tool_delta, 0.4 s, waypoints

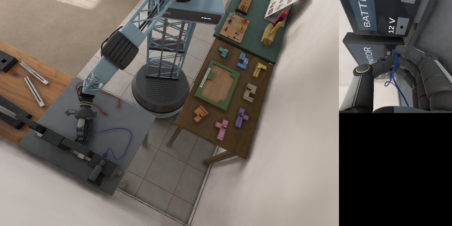R -351 1058 247, 0 16 -99, -4 99 16, 4, tips 0 -14 174, 30 8 176, 0 13 177, -30 8 176. Base. Camera 1113, 12 92 37, 99 -13 0

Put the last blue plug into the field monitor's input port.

R504499506501500501496t500522489i500500500m500463478r500500500 B500500500
